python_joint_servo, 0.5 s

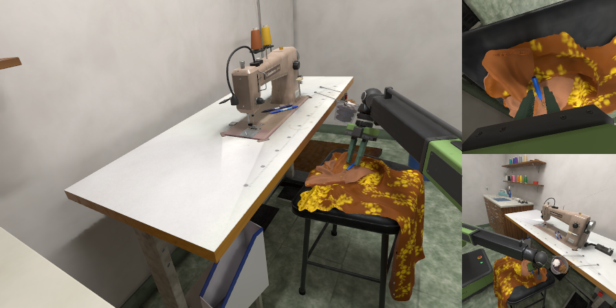R joints 62 333 18 -107 49, 485 -650 559, 13 40 -91, -95 30 0, 24. Torso joints 292. Camera 318 400 1175, 52 -71 -47, -84 -53 -14
arm.servo_j([1.079, 0.333, 0.316, -1.865, 0.848])
arm.gripper.move(0.024)
torso.move(0.292)

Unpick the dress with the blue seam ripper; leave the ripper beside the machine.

torso.move(0.283)
